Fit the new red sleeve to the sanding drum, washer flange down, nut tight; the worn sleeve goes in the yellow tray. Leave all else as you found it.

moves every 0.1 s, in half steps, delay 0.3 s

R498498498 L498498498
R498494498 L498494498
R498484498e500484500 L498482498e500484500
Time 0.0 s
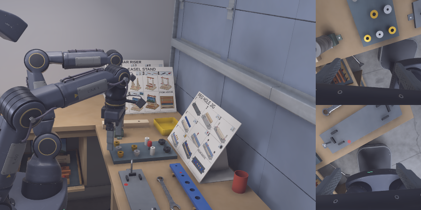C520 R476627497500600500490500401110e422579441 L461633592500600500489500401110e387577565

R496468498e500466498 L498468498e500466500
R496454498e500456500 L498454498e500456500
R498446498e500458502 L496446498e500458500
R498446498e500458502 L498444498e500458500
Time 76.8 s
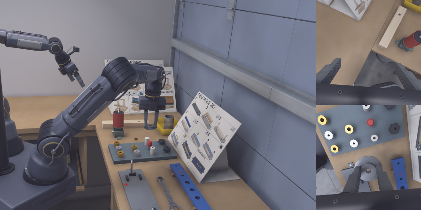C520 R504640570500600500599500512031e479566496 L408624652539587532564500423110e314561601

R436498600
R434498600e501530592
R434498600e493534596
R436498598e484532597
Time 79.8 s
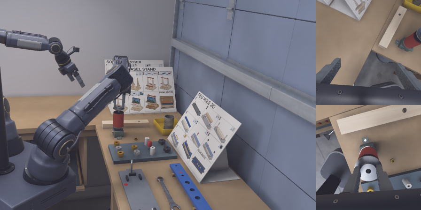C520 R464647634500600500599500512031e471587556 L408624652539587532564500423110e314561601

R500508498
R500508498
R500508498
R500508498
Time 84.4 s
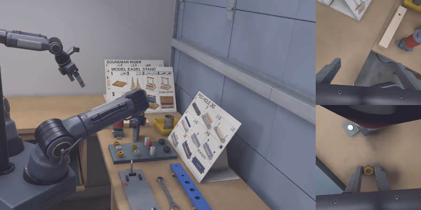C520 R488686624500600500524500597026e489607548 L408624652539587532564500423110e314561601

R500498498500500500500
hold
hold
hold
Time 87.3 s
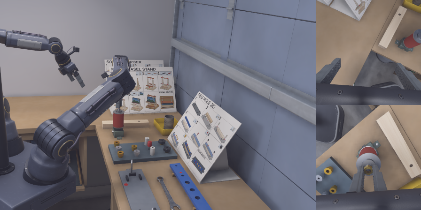C520 R464646634500600500526500597016e473590556 L408624652539587532564500423110e314561601

R500508498
R500510496
R500510498
hold
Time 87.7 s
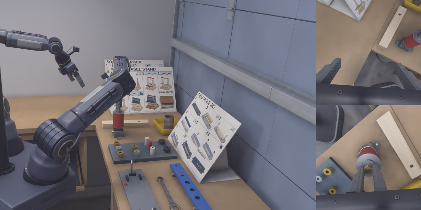C520 R464648634500600500526500597016e474590556 L408624652539587532564500423110e314561601

hold
R498502498500548500500e500504504
R498502498500594500500
R498502498500616500500
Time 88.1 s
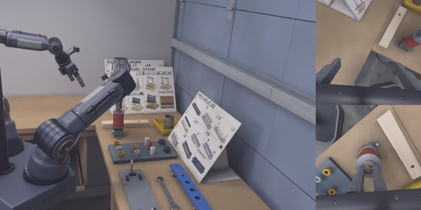C520 R464649634500600500526500597016e474591556 L408624652539587532564500423110e314561601

R498502498500616500500
R498502498500614500500e490492500
R498502498500614500500
R498502498500614500500
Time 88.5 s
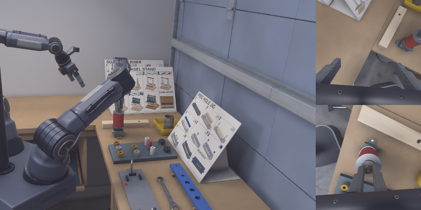C520 R464649634500600500579500562016e473589556 L408624652539587532564500423110e314561601

R498502498500618500500
R498502498502618500500e490488500
R498502498502616500500
R498502498500616500500
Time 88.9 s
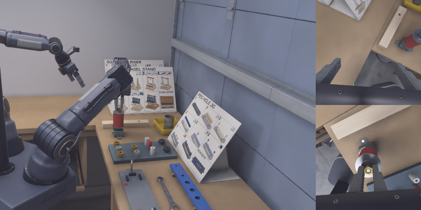C520 R464649634500600500599500483016e471587556 L408624652539587532564500423110e314561601

R500502498500616500500e486492505
R500502498500618500500
R500502498500616500500
R500502498500618500500
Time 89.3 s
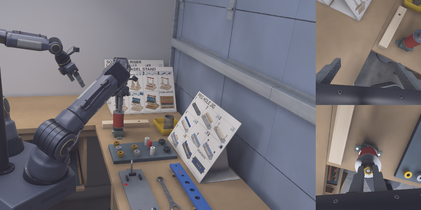C520 R464649634500600500553500415016e468583556 L408624652539587532564500423110e314561601

R500502498500616500500e488492502
R500502498500616500500
R500502498500612500500
R500502498500582500500
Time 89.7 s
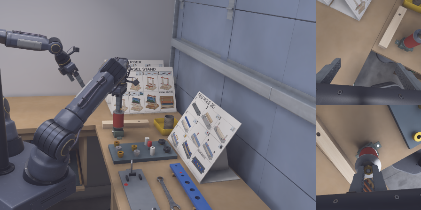C520 R464649634500600500472500404016e464581556 L407624652539587532564500423110e314561601

R500502498500544500510
R500502498500520500509
hold
hold
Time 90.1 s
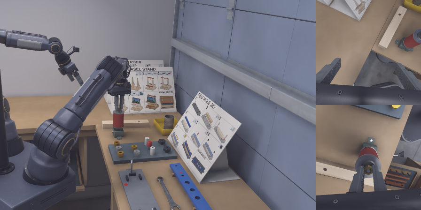C520 R464649634500600500418500442016e461579556 L407624652539587532564500423110e314561601

R500498496502492500500
R500496496502452500500
R500496498500410500500e516514499
R500498498500386500500
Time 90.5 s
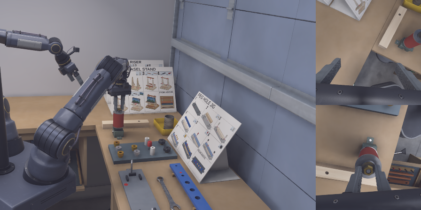C520 R464650634500600500415500447025e461579557 L408624652539587532564500423110e314561601

R500498498500382500500
R500498496500382500500
R500498498500384500500e518518501
R500500498500382500500
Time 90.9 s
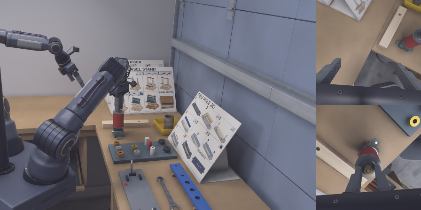C520 R464649634500600500465500406025e464580556 L408624652539587532564500423110e314561601

R500500498500384500500
R500498496500384500500e516518501
R500498496500382500500
R500500498500384500500
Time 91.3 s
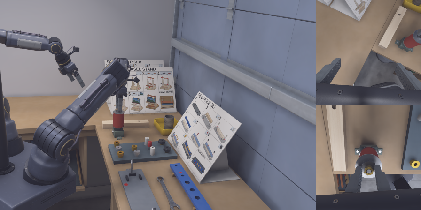C520 R464649634500600500548500412025e467583556 L408624652539587532564500423110e314561601

R498498498500386500500
R500498498500384500500e512518502
R500498496500382500500
R500500496500384500500
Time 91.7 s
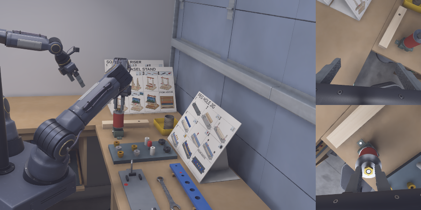C520 R464649634500600500598500478025e470586556 L408624652539587532564500423110e314561601

R498498498500382500500e510518504
R500498498500384500500
R502498498500382500500
R500500498500384500500
